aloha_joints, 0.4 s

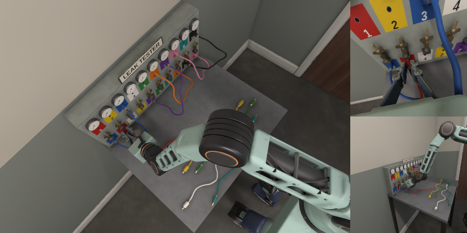R joints -16 61 11 97 36 -43 -25, 717 209 68, 85 0 -53, 0 -100 0, 13. Torso joints 405. Base. Camera 319 224 938, 30 -21 -93, -75 -65 -10
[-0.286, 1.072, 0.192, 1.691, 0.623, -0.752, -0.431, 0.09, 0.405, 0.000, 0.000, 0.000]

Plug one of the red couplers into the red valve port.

[-0.281, 1.080, 0.188, 1.669, 0.613, -0.747, -0.430, 0.00, 0.405, 0.000, 0.000, 0.000]
